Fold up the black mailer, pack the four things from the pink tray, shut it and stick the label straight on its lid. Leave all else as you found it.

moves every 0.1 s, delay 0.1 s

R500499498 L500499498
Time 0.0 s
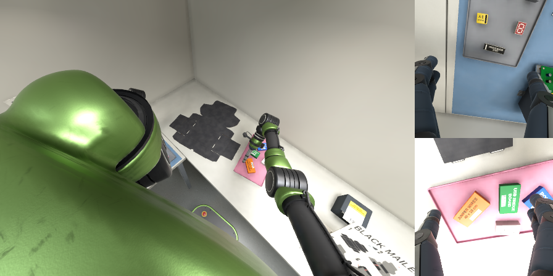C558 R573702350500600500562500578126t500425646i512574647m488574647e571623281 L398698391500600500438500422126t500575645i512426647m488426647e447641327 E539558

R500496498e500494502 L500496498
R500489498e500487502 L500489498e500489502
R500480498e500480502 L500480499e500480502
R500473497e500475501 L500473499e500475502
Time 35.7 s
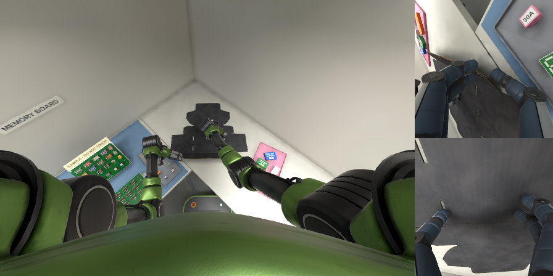C563 R522733370495598517400497491103t500439645i512562646m488554647e544648286 L462725326570571490430571510020t500519645i512483647m488483647e453658247 E500563

Rt500506501i500497501m500501500 L493491475500471500500t500503500i500495500m500496500
Rt500505501i500498501 L502493474500466500500
Rt500504501m500502500 L512494479500464499500t500503500i500497500m500497500
Ri500499501 L524495484501463499500
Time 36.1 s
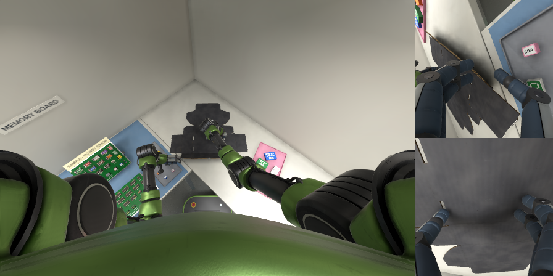C563 R522733370495598517400497491102t500439645i512563646m488554647e544648286 L460721320570571512430571489029t500524645i512477646m488477646e457657233 E500563

Rm500502500 L533495488501463498500t500502500i500498500m500497500
Rt500504501 L540495491501463498500i500498500m500498500
L543496493501463498500t500502500i500497500m500498500
Rt500506501i500498501m500499500 L544499496501463498500i500498500
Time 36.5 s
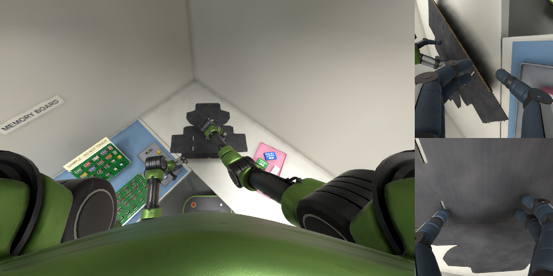C563 R522733370495598517400497491103t500439645i512563646m488555647e544648287 L471719316556570544444572458035t500526645i512475647m488474647e456653216 E500563

Ri500497501m500498500 L545501500501463498500t500503500i500498500m500498500
Rt500507501 L547505506501463498500t500502500
L545507508501466499500i500499500
L532505506500477499500
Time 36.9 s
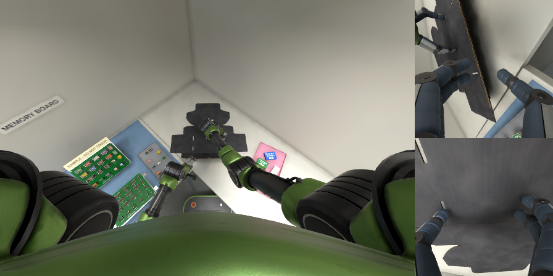C563 R522733370495598517400497491102t500439645i512562646m488554647e544648287 L486720317533569565468573439039t500529645i512473647m488473647e440651214 E500563

Rt500506501 L516502503500488499500
Rt500505501i500498501m500501500
Rt500504501
Ri500499501m500502500 L500500499
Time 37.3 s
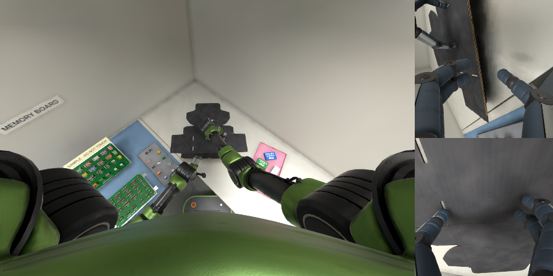C563 R522733370495598517400497491102t500439645i512563646m488554647e544648286 L492721319523568569478573435040t500529645i512472647m488472647e435653221 E500563

Rt500503501
Rt500504502i500499501
Rt500506502i500498501m500499500 L502502509
Rt500507501i500497501m500498500 L505506523
Rt500511501i500494501m500495500 L506503534
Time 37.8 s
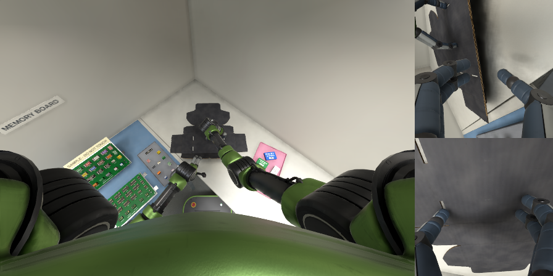C563 R522733370496598517400497491103t500438645i512562647m488555647e544648287 L492721320523568569478573435040t500529645i512472647m488472647e436653222 E500563

Rt500514501i500492501m500494500 L505496537
Rt500513502i500492502 L502487537
Rt500510501i500493501m500499500 L500481536
Rt500507501i500495501m500502500 L499481537
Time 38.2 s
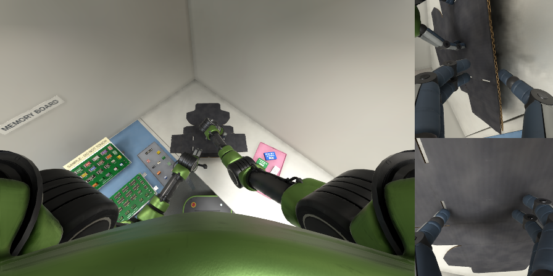C563 R522733370496598517400497491100t500440645i512563646m488550647e543648286 L494721331523568569478573435040t500529645i512472647m488472647e443656229 E500563

Rt500506501i500496501m500504500 L499487540
Rt500505501i500497501m500504500 L499495539
Rt500504501m500504500 L499502535t500498500
Ri500498501 L500504526t500497500
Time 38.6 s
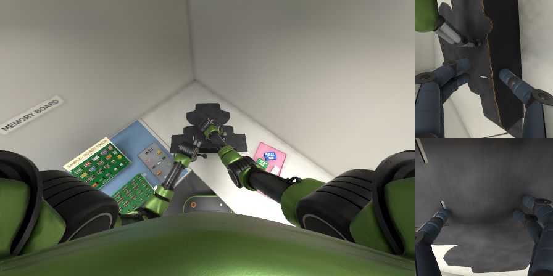C563 R522733370496598517400497491102t500439645i512563646m488553647e543648287 L493716345524569569478573435042t500532646i512472647m488472647e449658239 E500563

Rt500503501 L500503515t500496500
Ri500498501m500502499 Lt500495500
Rm500501500
Rt500505501i500497501m500499500 L501497490t500495499
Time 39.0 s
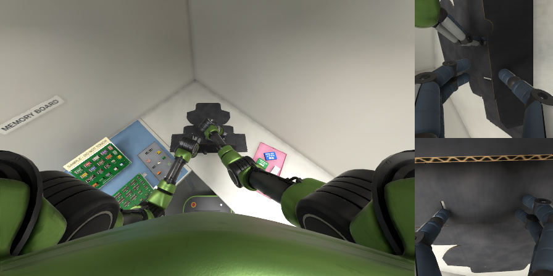C563 R522733370496598517400497491103t500439645i512563646m488555647e544648287 L493717350523569569478573435041t500531646i512472647m488472647e452658244 E500563

Rm500499500 L501493474
Rt500506501 L502496459
Rm500499500 L501503451t500497500i500501500m500501500
Rt500505501 L500510452500504500500t500498500i500502500m500502500
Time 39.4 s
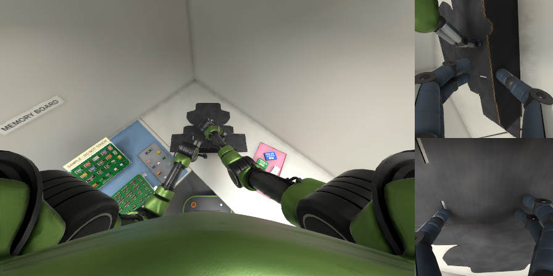C563 R522733370496598517400497491103t500439645i512563646m488555647e544648286 L494716341523569569478573435037t500527645i512472647m488472647e449658238 E500563

L497514457500510500500t500495499i500505499m500505499
Rt500504501i500497501m500501500 L495516462500515500500t500494499i500506499m500506499
Ri500498501 L493515467500517500500t500494499i500506499m500506499
Rt500503501 L488514472500520500500t500498501i500504501m500504501
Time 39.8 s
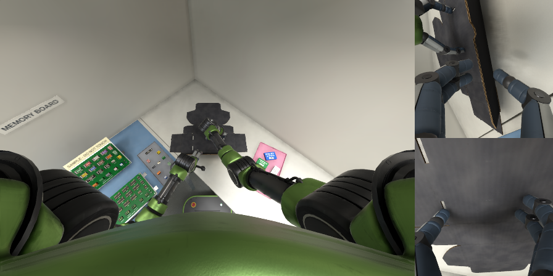C563 R522733370496598517400497491103t500439645i512563646m488555647e544648287 L493720327531568566471573438028t500522644i512477646m488477646e443655227 E500563

L483511476500524500500t500498500i500502500m500502500
Rt500504501 L477509480500528500500t500492498i500506499m500506499
Rt500505501i500497501m500499500 L471507484500530500500t500500501i500501500m500501500
Rt500506501i500496501 L470506488500532500500t500495499i500505499m500505499
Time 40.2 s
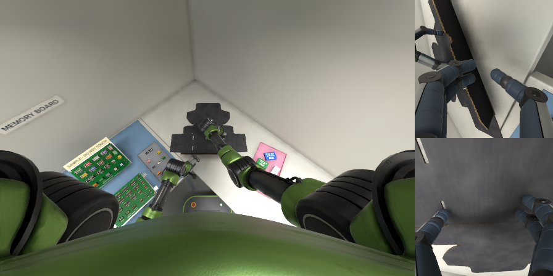C563 R522733370496598517400497491103t500439645i512563646m488555647e544647287 L487724319549568554455573449018t500517644i512481646m488481646e443653218 E500563

Rm500498500 L470506492500533500500t500500502i500502501m500502501
L473505496500534501500t500497501i500503501m500503501
Rm500499500 L476505500500535502500t500498501i500503501m500503501
Rt500505501i500497501m500501500 L478505501500536502500t500497500i500504500m500504500
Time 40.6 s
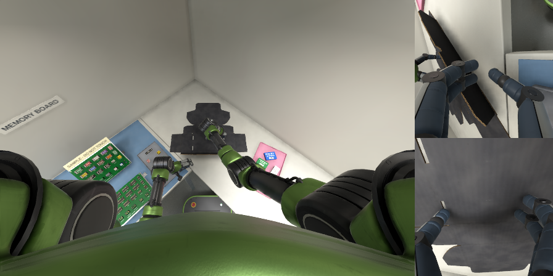C563 R522733370496598517400497491102t500439645i512564646m488554647e544647287 L478726316566568532439573470014t500515645i512484647m488484647e453654219 E500563

Rt500504501 L479504503500537502500i500502499m500502499
Ri500498501m500502500 L480503505500537502500t500492497i500506498m500506498
Rt500503501 L482503508500537503500t500498500i500501500m500502500
L486502507500529502500t500491496i500507498m500507498
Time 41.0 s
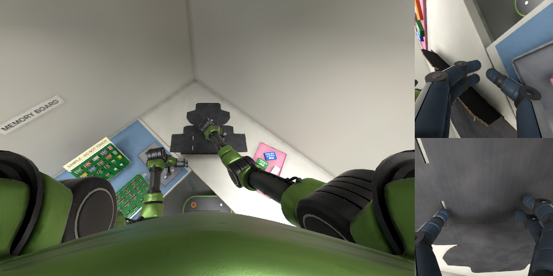C563 R522733370496598517400497491103t500439645i512564646m488555647e544647287 L471728316572569506431572495007t500512645i512487646m488487646e455657231 E500563

Rt500505501i500497501m500499500 L492501504500517501500t500501501i500501501m500501501
Rt500506501i500496501 L497500501500507501500t500497499i500503499m500503499
Rt500507501i500495501m500498500 Lt500492496i500507497m500507497
Rm500498500 Lt500500501i500501500m500501500
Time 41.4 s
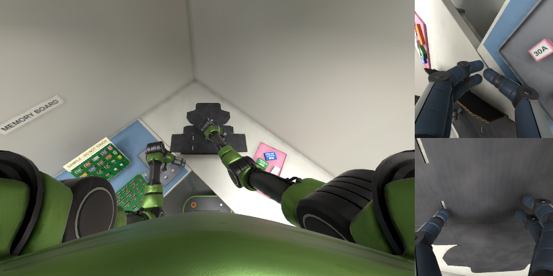C563 R522733370496598517400497491103t500439645i512563646m488555647e544648286 L468728318570571487431571513000t500508644i512491646m488491646e454658239 E500563

Lt500497499i500503499m500503499
Rt500505501i500496501m500501500 L499501503t500505503i500496502m500496502
Rt500504501i500497501 L495504518500497500500t500505503i500497502m500497502
Rm500502500 L492506535500494500500
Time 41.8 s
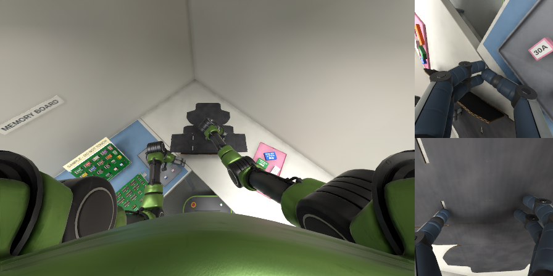C563 R522733370496598517400498491102t500439645i512564646m488554647e544648286 L467729318569571487430570513000t500506644i512493645m488493645e454658240 E500563

Rt500503501i500498501 L491504548500491500500t500503501
L495500553500489500500
Rt500504501i500497501 L506494550500488500500t500501500
Rt500505501m500499500 L518490544500489500500
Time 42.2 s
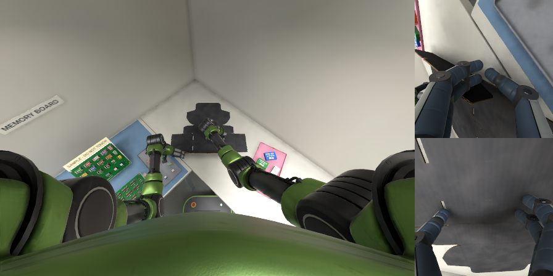C563 R522733370496598517400498491103t500439645i512563646m488555647e544648286 L465730334571571494430571505003t500510645i512490647m488490647e452658252 E500563

Rt500507501i500496501m500498500 L532486531
L542485517
L549490502500505500500
Rt500506501 L551497491500512500500
